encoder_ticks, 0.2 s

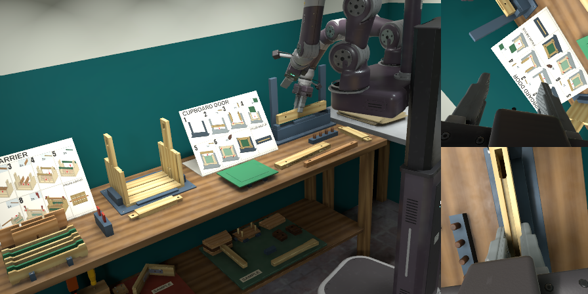R joints 18 81 6 52 28 45 -114, 574 -278 133, 9 32 -94, 97 -25 0, 19. L joints 6 -14 41 144 -42 -46 -119, 356 111 414, 68 -41 -61, -10 77 -63, 66. Torso joints 868. Base. Camera -607 1481 832, 65 -65 -38, -73 -68 -9
2254,2971,2117,2644,2369,2561,747,19,2116,1892,2510,3685,1567,1529,691,66,868,0,0,2048

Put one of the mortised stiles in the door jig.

2254,2998,2111,2620,2369,2564,748,9,2117,1892,2511,3685,1567,1528,690,66,868,0,0,2048
